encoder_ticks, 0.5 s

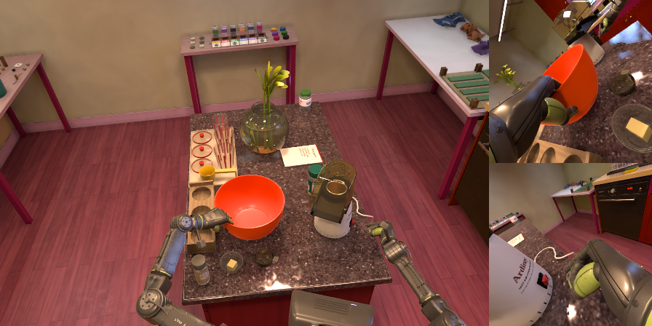R joints 61 30 -62 69 29 -34 107, 739 -140 987, 49 68 -54, 81 -59 -1, 0, tips 21 44 80, 17 48 125, 6 44 75, -10 40 66, -23 39 60. L joints 60 73 -49 78 121 -57 -57, 552 412 1070, 33 -20 -92, -63 68 -37, 0, tips 17 -41 123, 22 -56 124, 2 -51 125, -12 -50 120, -27 -52 109. Torso joints 451. Base. Camera -341 28 2267, 71 23 -66, 24 -97 -7
2743,2385,1348,2829,2377,1661,3263,0,21,44,80,17,48,125,6,44,75,-10,40,66,-23,39,60,2733,2876,1491,2936,3425,1404,1402,0,17,-41,123,22,-56,124,2,-51,125,-12,-50,120,-27,-52,109,451,0,0,2048

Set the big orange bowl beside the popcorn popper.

2743,2384,1348,2828,2378,1662,3263,0,21,44,80,17,48,125,6,43,75,-10,40,66,-22,39,61,2657,2946,1530,3067,3550,1340,1293,0,14,-75,103,20,-40,116,6,-37,116,-12,-49,119,-26,-51,109,451,0,0,2048
